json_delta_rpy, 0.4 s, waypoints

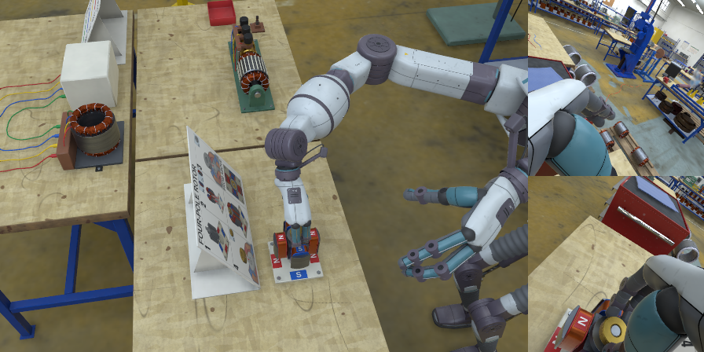R 799 29 155, -1 -3 -100, 0 100 -3, 30, tips 19 30 153, 34 81 154, 9 81 154. L 668 323 576, 81 -28 -52, -30 -95 3, 119, tips 21 14 152, 30 -130 154, 6 -130 154. Base. Camera 963 770 1267, -6 -65 -76, -100 10 0

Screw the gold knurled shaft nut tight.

{"right": {"position": {"x": -3.0, "y": 0.0, "z": -0.5}, "rotation": {"roll": 0.7, "pitch": -0.8, "yaw": -34.1}, "grip": 0.13, "thumb": {"thumb_x": 4.4, "thumb_y": 17.8, "thumb_z": -3.8}, "index": {"index_x": -2.0, "index_y": -10.5, "index_z": -2.8}, "middle": {"middle_x": -0.8, "middle_y": -8.8, "middle_z": -2.9}}, "left": {"position": {"x": -0.4, "y": 0.8, "z": 0.1}, "rotation": {"roll": 0.0, "pitch": 0.0, "yaw": 0.1}, "thumb": {"thumb_x": -0.1, "thumb_y": 0.0, "thumb_z": 0.0}}, "base": {"forward": -0.2, "left": 0.2, "turn_left": 0.0}}
